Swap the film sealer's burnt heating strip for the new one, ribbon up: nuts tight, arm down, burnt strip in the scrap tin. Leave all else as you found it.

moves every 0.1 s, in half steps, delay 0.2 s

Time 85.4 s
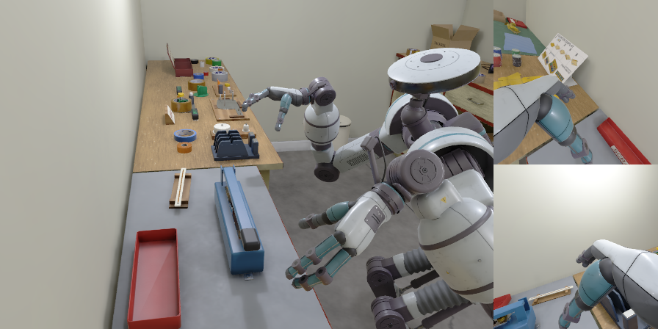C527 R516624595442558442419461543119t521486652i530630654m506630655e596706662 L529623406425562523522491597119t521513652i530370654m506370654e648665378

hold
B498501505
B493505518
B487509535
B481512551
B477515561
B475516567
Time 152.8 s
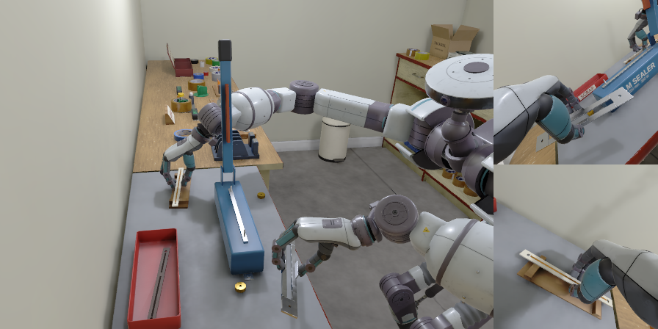C527 R445671554497600500400497492014t522542652i533577654m509577654e556620639 L529655433458591504590542491031t521469653i534418654m509418654e661627350

R499490502t501509497
R498482504e502486501
R497474507
R492464512
R490460517
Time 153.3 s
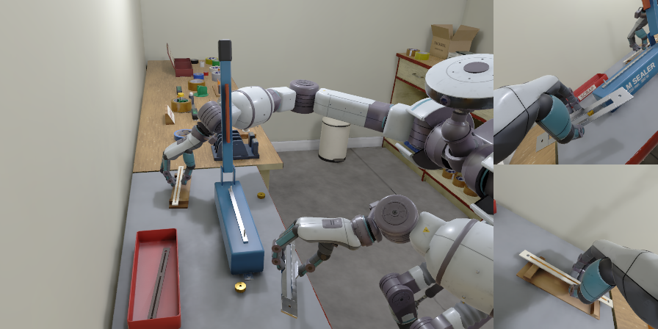C527 R445669555497600500400497492013t522542652i533575654m509576654e557619639 L529655433458591504590542491031t521469653i534418654m509418654e661627350

R492472512
hold
R500500500
hold
hold
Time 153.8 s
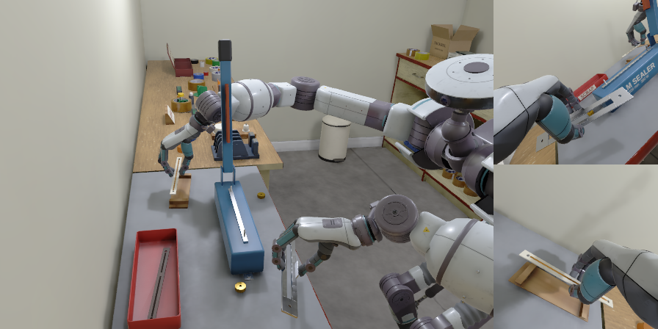C527 R444662557497600500400497492013t522542652i533575654m509576654e557616639 L529655433458591504590542491031t521469653i534418654m509418654e661627350

hold
R487470527
R476440555499498497500e506474505
R489424570498494499500
R516432568498488504500
R552452558499480511500
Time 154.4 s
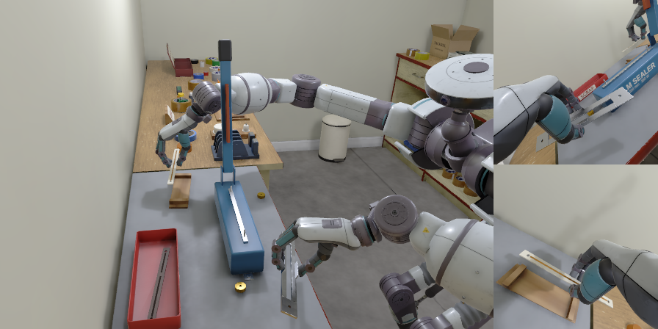C527 R440654565498600499400498491013t522542652i533575654m509576654e558614639 L529655433458591504590542491031t521469653i534418654m509418654e661627350

R580468545497474516500
R596482535497476516500e589516596
R602486529495482515500e590514585
R603492520494488513500e588516575
R605496517495492511500e588518566
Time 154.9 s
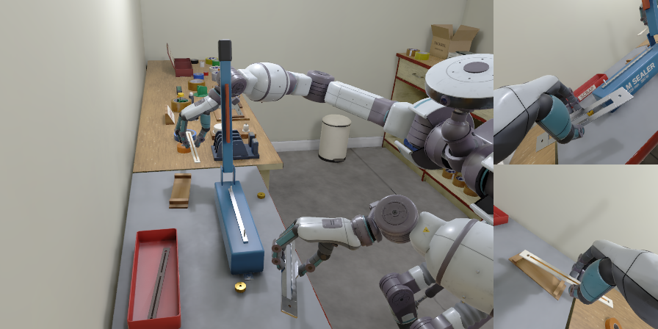C527 R457644578486599497405485473013t522542652i533575654m510576654e574614659 L529655433458591504590542491031t521469653i534418654m509418654e661627350

R605502517496494509500e588516562
R606500515496494509500
R606500515496494509500
R605498508494496508500
R599498487494498508500t500510498i500496499 Lt501482496i500508498m499508498
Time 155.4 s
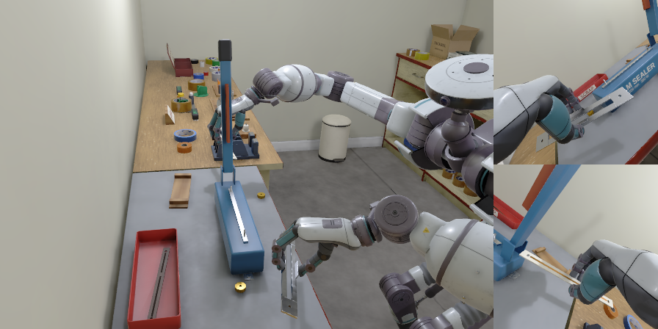C527 R485643583475596492409473467013t522542652i533575654m509576654e598619678 L529655433458591504590542491031t521469653i534418654m509418654e661628350

R591502462497500505500
R570502432499502502500
R547500411499506497500
R532502400500506496500e424480468
R525502397502506496500e412474458
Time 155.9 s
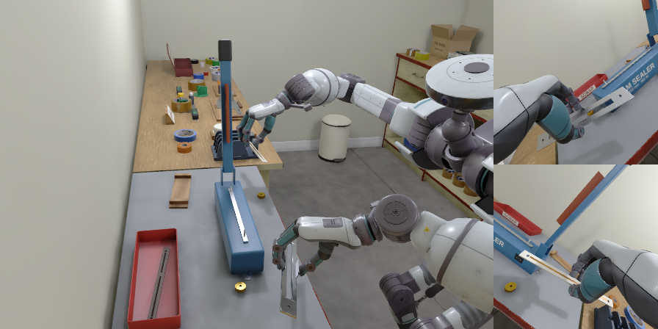C527 R508642574468594489411466468013t522542653i534576654m510576654e613622685 L529655433458591504590542491031t521469653i535418654m508418654e661627350

R523500396503506495500e402472449
R520500397502506492500e398474436
R516500397502506492500e401470428
R514502396502506492500e399468419
R514502396502506492500e403470411
